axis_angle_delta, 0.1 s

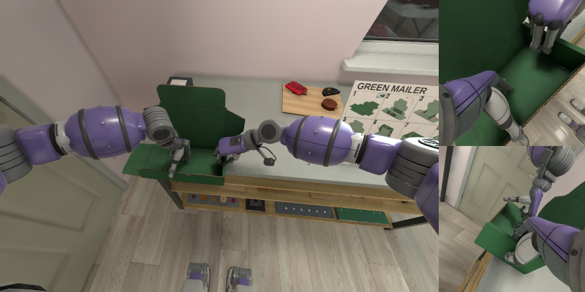R 421 15 843, 3 15 -99, 1 99 15, 6, tips 16 35 124, 23 55 124, 6 56 124, -11 44 55. L 387 175 840, -46 10 -88, -86 20 47, 96, tips 14 18 121, 22 -95 127, 6 -98 125, -10 -40 66. Base. Head 5 55. Camera 114 6 1383, 57 5 -82, 9 -100 0

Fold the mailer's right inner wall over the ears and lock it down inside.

right position: -0.2 0.1 0.4; rotation: -0.24 0.97 -0.02 1.6; gripper: 0.7; thumb: 0.0 -0.2 0.0; index: 0.0 0.1 0.0; middle: 0.0 0.1 0.0; ring: 0.0 -0.1 0.1
left position: -0.8 0.3 -1.4; rotation: 0.30 0.95 -0.04 3.4; thumb: 0.0 -0.4 0.2; index: 0.1 -0.4 0.0; middle: 0.1 -0.5 0.0; ring: 0.0 0.0 0.0
base: 0.0 0.0 0.0
head: -0.2 0.0
